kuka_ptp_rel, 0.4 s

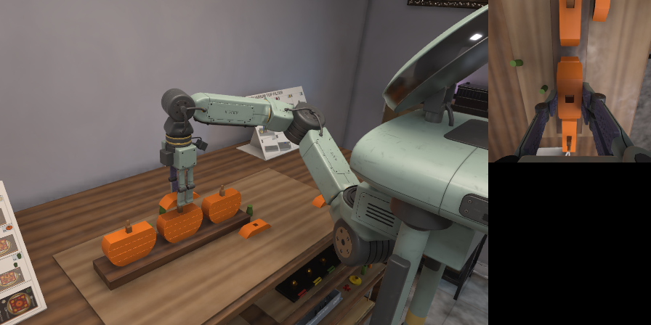R joints 30 117 -77 96 -62 99 163, 663 195 174, 0 0 -100, -100 3 0, 37. Torso joints 590. Base. Camera -35 686 654, 63 -66 -41, -71 -71 6

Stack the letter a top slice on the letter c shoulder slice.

PTP_REL {A1 0.54, A2 -1.58, A3 -1.83, A4 2.67, A5 -1.61, A6 -2.51, A7 0.82}
GRIP(28.4)
